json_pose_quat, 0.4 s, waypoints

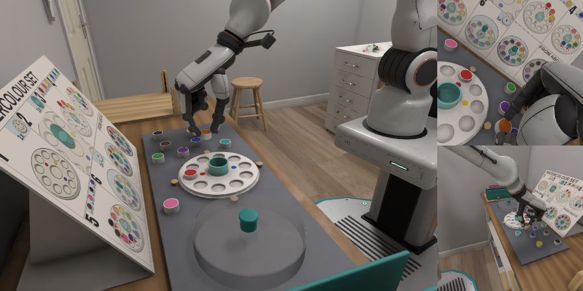R 622 -139 77, -1 0 -100, 98 -18 -1, 10, tips 22 43 177, 22 87 178, 10 63 89, -15 60 80, -31 60 72. Camera 895 443 367, -42 -78 -47, -87 49 -4
{"arm": {"position": [0.622, -0.139, 0.077], "rotation": [0.003, -0.769, -0.639, 0.006], "gripper": 0.010, "thumb": [0.022, 0.043, 0.177], "index": [0.022, 0.087, 0.178], "middle": [0.010, 0.063, 0.089], "ring": [-0.015, 0.060, 0.080], "little": [-0.031, 0.060, 0.072]}}

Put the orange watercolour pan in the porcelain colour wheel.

{"arm": {"position": [0.686, -0.079, 0.066], "rotation": [0.002, -0.746, -0.666, 0.002], "gripper": 0.000, "thumb": [0.022, 0.055, 0.174], "index": [0.023, 0.077, 0.175], "middle": [0.009, 0.063, 0.089], "ring": [-0.015, 0.061, 0.080]}}
